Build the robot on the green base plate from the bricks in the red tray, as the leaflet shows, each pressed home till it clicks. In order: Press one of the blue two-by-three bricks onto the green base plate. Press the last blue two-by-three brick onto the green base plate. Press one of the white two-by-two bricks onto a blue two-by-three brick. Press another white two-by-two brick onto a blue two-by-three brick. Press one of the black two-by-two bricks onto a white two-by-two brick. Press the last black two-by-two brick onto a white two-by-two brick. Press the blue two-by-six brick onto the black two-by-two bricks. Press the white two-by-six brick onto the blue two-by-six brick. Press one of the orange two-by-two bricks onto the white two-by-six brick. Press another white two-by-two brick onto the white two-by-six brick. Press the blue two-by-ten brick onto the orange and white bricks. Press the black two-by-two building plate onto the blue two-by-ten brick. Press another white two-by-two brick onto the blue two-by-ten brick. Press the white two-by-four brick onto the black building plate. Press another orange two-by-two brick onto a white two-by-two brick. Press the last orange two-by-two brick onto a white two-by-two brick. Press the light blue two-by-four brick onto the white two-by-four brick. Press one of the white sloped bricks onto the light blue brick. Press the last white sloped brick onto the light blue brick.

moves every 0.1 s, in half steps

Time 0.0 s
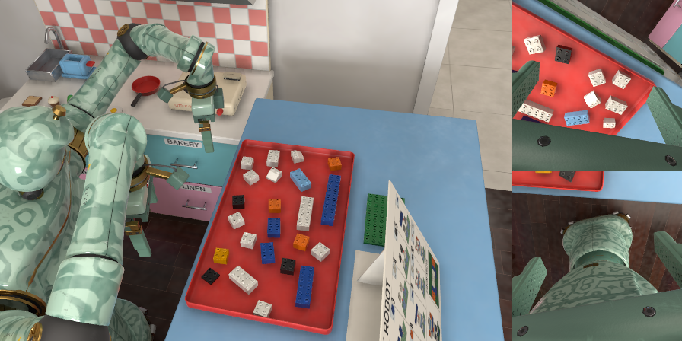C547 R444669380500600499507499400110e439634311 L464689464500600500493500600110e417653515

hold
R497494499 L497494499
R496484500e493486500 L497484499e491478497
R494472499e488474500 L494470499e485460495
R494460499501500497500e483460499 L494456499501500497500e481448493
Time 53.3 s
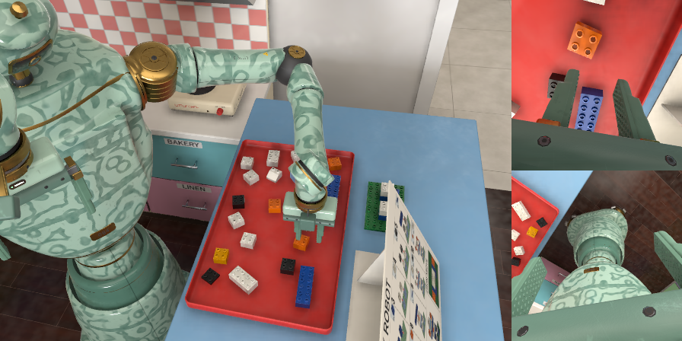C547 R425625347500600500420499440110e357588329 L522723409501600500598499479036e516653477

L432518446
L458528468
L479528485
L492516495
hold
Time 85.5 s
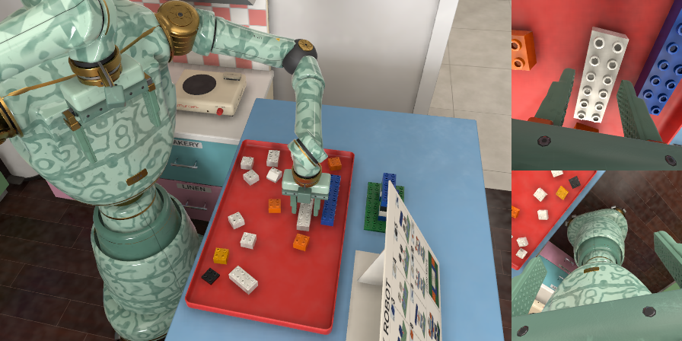C547 R443625391500600500426499433110e377588368 L523736438500600501598500481044e522666508

L498514501
L500506500
hold
hold
L498500501499500498460
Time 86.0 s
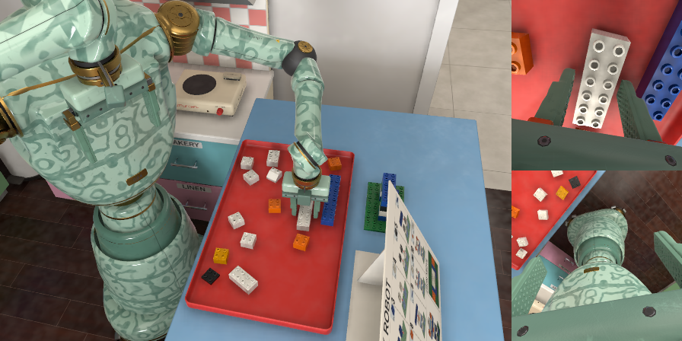C547 R443625391500600500426499433110e377588368 L523738438500600501598500481043e521667508

L498500501499500498460
L498498501500500500469
hold
L500496500
L500478500
L503454501
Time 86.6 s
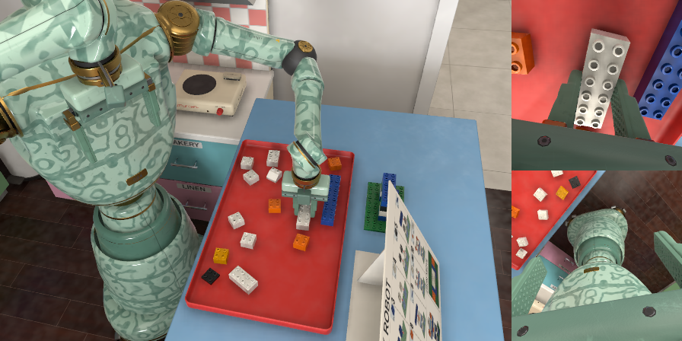C547 R443626391500600500426499433110e377588368 L523736438500600501598500481030e522666508

L514430503
L528418503500502500500
L555422505
L579434504502502499500
L594446506
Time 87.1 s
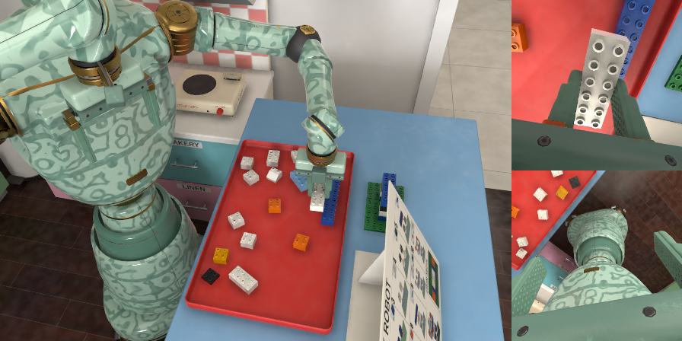C547 R443625391500600500426499433110e377588368 L533718439500600501598500480030e524657510

L601452506502502499500
L605460508
L606468505499502498500
L609480506
L610490508
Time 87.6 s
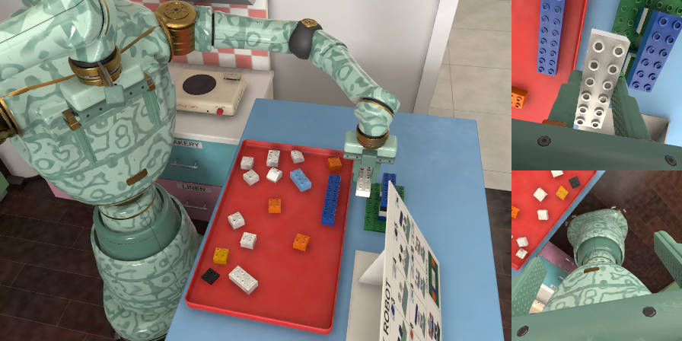C547 R443625391500600499426499433110e377588368 L560708441499600501598501478030e526650503

L603502508501502497500
L590514506
L562526503
L534532502
L514522500
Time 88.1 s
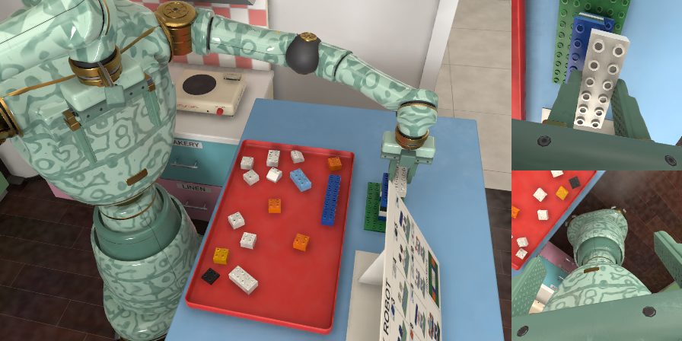C547 R443626391500600499426499433110e377588368 L579711442500600501597500477030e523650486

L504510500
hold
hold
L480504506
L462506511500498500500
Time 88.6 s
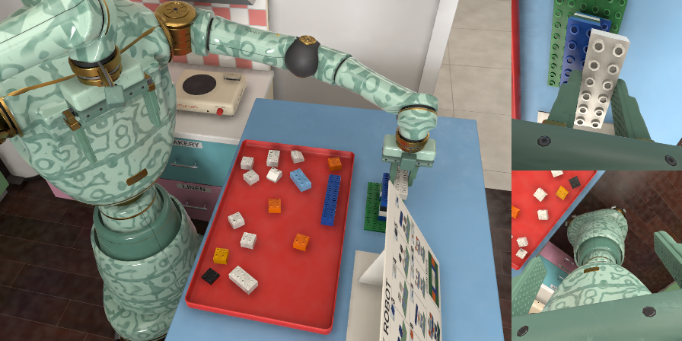C547 R443626391500600500426499433110e377588368 L579714442501600501597499477030e523651488

L467508512
L481510507
L492512503
L497510502
L497506499
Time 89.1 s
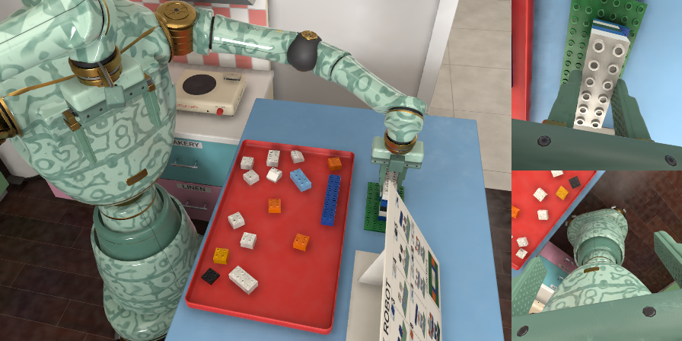C547 R443626391500600500426499433110e377588368 L575717444501600501598500478030e524653495

L498502497
L502502499
L502502503
hold
L498502501
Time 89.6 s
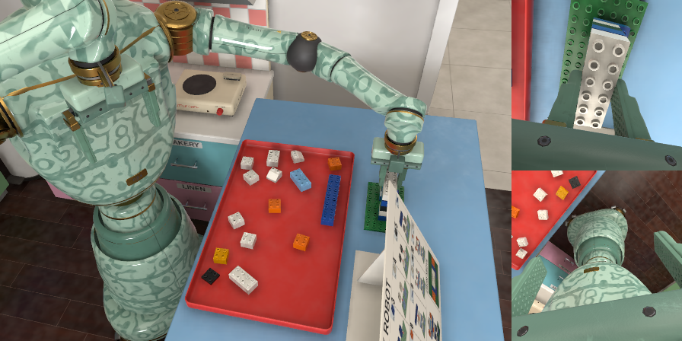C547 R443626391500600500426499433110e377588368 L575717444501600501598500478030e524653494

L497510499
L497520499
L498528501
L498536501
L498538501
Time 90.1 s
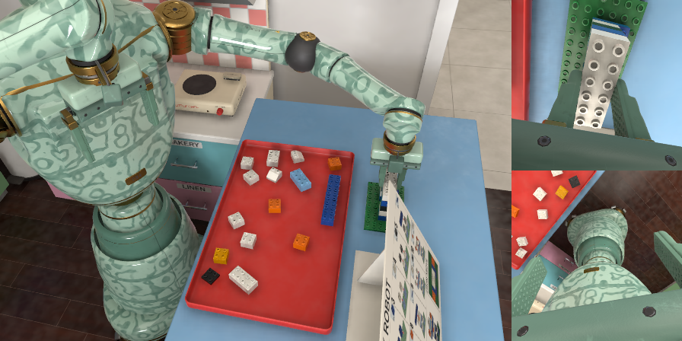C547 R442625392500600499426500433110e377588367 L575718444502600500598498478030e524654494

L498530501
L498516501
L498504501
L498502501
hold
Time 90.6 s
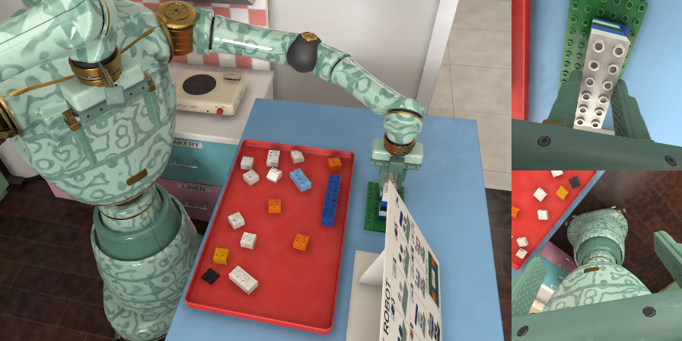C547 R443626391500600500426499433110e377589368 L575718444501600501598499478030e524654495

hold
hold
L498500501500500500514
hold
hold
